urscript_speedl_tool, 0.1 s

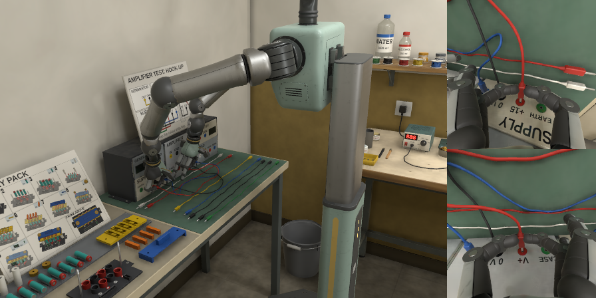R -186 771 1753, -22 97 9, -46 -3 -89, 5, tips 0 -13 128, 23 77 145, 0 10 130, -23 77 146. L -300 770 1569, -4 93 35, -55 27 -79, 5, tips 0 13 128, 23 -81 144, 0 -10 131, -23 -81 144. Base. Camera 815, -1 36 93, 100 3 0

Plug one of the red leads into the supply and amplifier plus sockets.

speedl(in_tool([-0.019, -0.009, 0.017, 0.00, 0.00, 0.00]), a=5) # right
rq_move(255) # right
set_thumb([0.000, 0.000, 0.000]) # right
set_index([0.000, 0.000, 0.000]) # right
set_middle([0.000, 0.000, 0.000]) # right
set_ring([0.000, 0.000, 0.000]) # right
speedl(in_tool([-0.029, -0.001, 0.027, -0.05, -0.07, 0.03]), a=5) # left
rq_move(255) # left
set_thumb([0.000, 0.000, 0.000]) # left
set_index([0.000, 0.000, 0.000]) # left
set_middle([0.000, 0.000, 0.000]) # left
set_ring([0.000, 0.000, 0.000]) # left
set_base([0.000, 0.000, 0.00])
